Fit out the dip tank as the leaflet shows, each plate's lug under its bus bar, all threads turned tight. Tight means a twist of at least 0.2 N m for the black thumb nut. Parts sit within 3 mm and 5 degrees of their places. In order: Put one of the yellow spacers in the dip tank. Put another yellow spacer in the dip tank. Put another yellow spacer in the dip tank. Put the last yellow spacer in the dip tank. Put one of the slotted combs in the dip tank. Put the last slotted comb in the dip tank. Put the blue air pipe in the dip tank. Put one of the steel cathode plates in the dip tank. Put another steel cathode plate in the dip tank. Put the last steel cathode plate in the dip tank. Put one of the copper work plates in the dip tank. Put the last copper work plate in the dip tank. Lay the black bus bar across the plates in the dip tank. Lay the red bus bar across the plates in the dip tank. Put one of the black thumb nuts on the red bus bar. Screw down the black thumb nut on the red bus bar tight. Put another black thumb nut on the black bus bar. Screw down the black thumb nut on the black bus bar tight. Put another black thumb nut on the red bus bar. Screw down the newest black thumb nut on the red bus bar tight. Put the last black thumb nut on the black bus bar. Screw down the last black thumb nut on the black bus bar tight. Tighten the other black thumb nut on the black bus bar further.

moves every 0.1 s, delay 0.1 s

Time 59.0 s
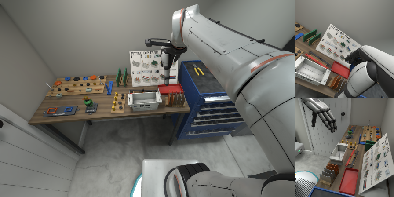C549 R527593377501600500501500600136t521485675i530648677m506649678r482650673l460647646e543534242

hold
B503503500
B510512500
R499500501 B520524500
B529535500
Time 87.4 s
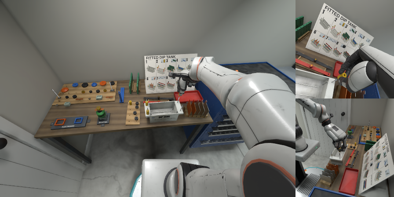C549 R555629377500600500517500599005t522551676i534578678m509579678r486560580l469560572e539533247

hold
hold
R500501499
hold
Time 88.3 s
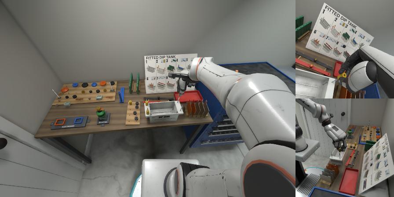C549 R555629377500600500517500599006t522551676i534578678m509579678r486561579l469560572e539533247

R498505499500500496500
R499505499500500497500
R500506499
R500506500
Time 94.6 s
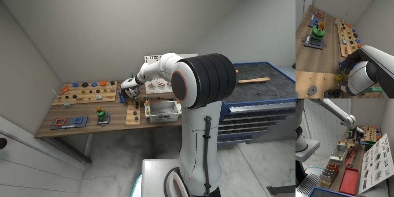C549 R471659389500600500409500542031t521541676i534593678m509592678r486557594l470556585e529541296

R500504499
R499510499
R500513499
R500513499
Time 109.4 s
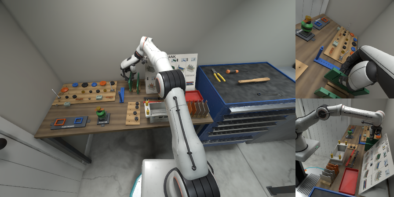C549 R468645429500600500400500501005t522554676i533579678m510580678r486559581l469559573e524575333

R501487498
R502476496500502500500i497485494r499502499
R504465490501508500500
R507460485501514500500
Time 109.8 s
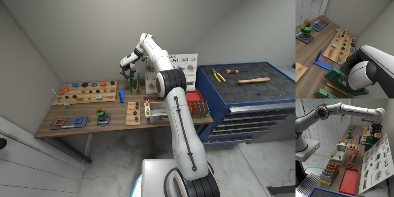C549 R469639428500600500400500504005t522554676i533580678m510580678r486561580l469559572e524574332

R509463479502518500500
R510471477502521500500
R510474475502522500500
R513474473502523500500
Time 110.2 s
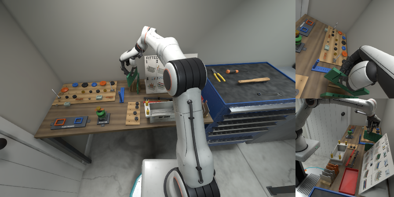C549 R472625419500600502406499533005t522554676i533580678m510580678r485561580l469559572e528553315

R517474470502525499500
R520474468501526499500
R527476465501527499500
R534478463502528498500
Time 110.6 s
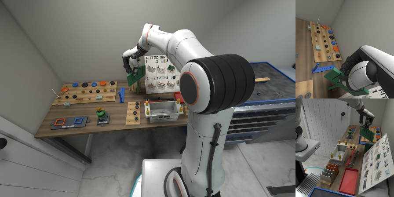C549 R480614407501600504425498566005t522554676i533580678m510580678r485561580l469559572e533538291

R540482461502528498500
R546487460501527497500
R551493461500526497500
R551498463499524497500
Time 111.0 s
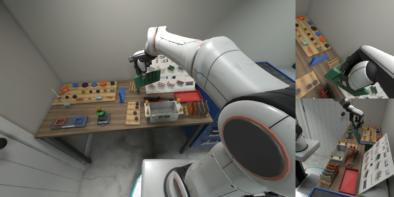C549 R497608390503600506459496591005t522554676i533580678m510580678r485561580l469559572e540532263

R545510468499520497500
R536523475499516497500
R525536483499511497500t504531487i498485494m498484491
R516544490499507497500
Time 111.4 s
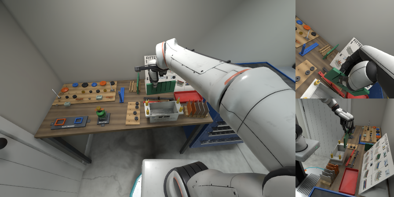C549 R515615377505600505487496599005t522554676i533580678m510579678r485561580l469559572e545533244

R508540495
R503528498499501498500
R502514500
R501505500
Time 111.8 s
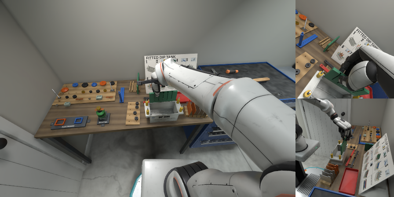C549 R518630375507600504491497600004t522554676i534579678m510579678r485561580l469559572e544533245

hold
hold
R501502500
R501504500500499499500
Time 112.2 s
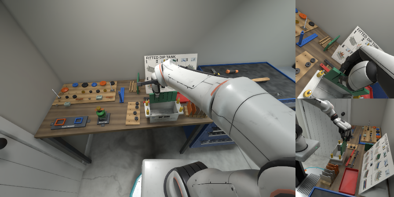C549 R518631375507600504491497600004t522554676i534579678m510579678r485561580l469559572e544533246

R501506500
R501505500
R501504500
R501504500
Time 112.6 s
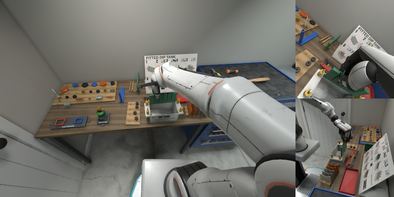C549 R518634375508600504490497599004t522554676i534579678m510579678r485561580l469559572e544533247

R499503499
R497501499
R498501500
R500503500
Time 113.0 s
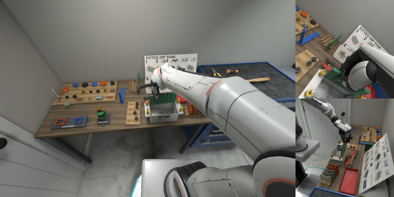C549 R517635375508600504490497599004t522554676i534579678m510579678r485561580l469559572e544533248

R502506500500500501500
R503507500500500502500
R504507500500500503500
R504506500500500503500
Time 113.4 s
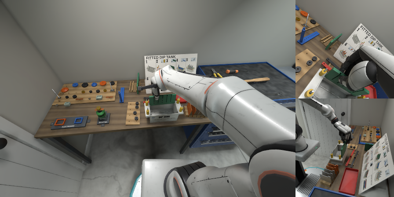C549 R517638375507600503490497599004t522554676i534579678m510579678r485561580l469559572e543533249

R503503500
R502500500
hold
hold
R501504500500501500500
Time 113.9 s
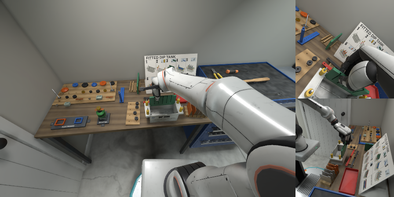C549 R518640376504600503490497599004t522554676i534579678m510579678r485561580l469559572e543532250

R502510500500501501500
R502516499
R501518499
R501518500
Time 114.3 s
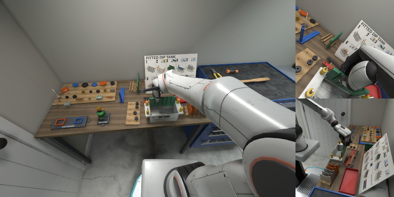C549 R518644376503600503491497600004t522554676i534579678m510579678r485561580l469559572e542532252

R501515500
R501511499
R501507499
hold
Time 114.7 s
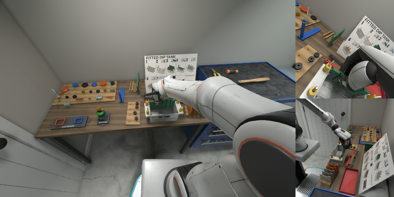C549 R518651376503600503491497600004t522554676i534579678m510579678r485561580l469559572e542532256

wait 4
R501500500
R501501500
hold
hold
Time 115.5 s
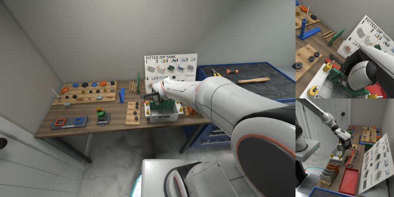C549 R518652376503600503491497600004t522553676i534579678m510579677r485561580l469559572e541532257

Rt502516495i498493497m499492496
Rt500501500i500499500m500499500
Rt500499500i500501500m500501500
Rt500499500i500502500m500502500
Rt500499499i500503500m500503500
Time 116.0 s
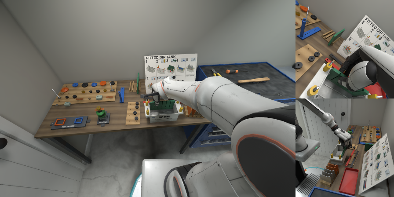C549 R518652376503600503491497600008t522550677i534580678m510580677r485561580l469559572e541532257

Rt500499499i500503500m500504500
Rt500494499i500507500m500510501r500497504l501498504
Rr500498504l500498504
Rm500505500r500497509l501497508
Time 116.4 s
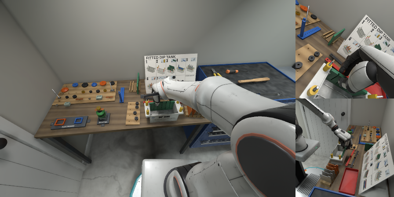C549 R518652376503600503491497600014t522548676i534584678m510584677r485561580l469559573e541532257

Rr500500506l500499505
R501495500m499499500r500499504l501500505
R501487500r500500503l501500502
R499481501500499500500r500500503l501500502
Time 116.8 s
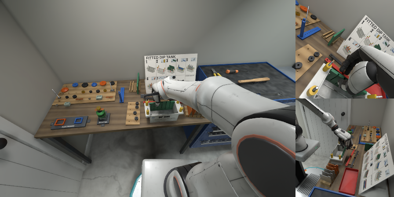C549 R519651376503600503491497600023t522544676i534588678m509589677r486558589l469556581e541532257

R495480505500497500500r500500503l500500502
R488483513500494500500r500500503l500500502
R480486523500491500500r500499502
R473486531499488501500r500499502l501499501
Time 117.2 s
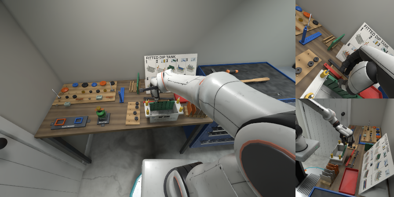C549 R515643380503600504484497599023t522544676i534588678m509589678r486558593l469556584e542532256

R467484538499485501500
R464482542500482501500
R463483545500479501500
R467488543500477502500
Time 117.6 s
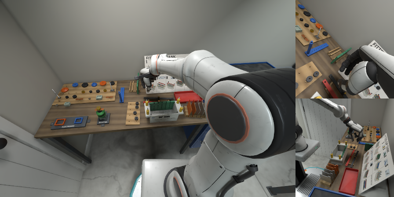C549 R500636397503600502461499592023t522544676i534588678m509589678r486557594l470555584e538533271

R472494541500476502500
R477498538501475503500
R483504536500472503500
R488509533500470502500
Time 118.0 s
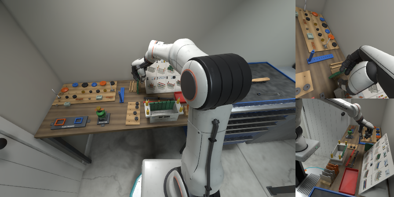C549 R489634412502600502433500575023t522544676i534588678m509589678r486557594l470555584e534539294

R492513530500471502500
R495514527500473502500
R497515524499474501500
R499513520499477501500
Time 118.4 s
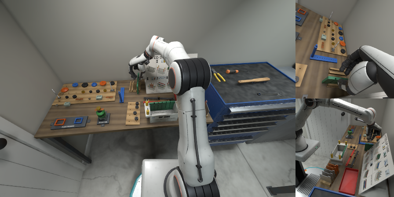C549 R484639427501600501406500534023t522544676i534588678m509589678r486557594l470555584e532554317

R499512517500481501500
R499510514500484500500
R499508511499488500500
R500507507499492500500
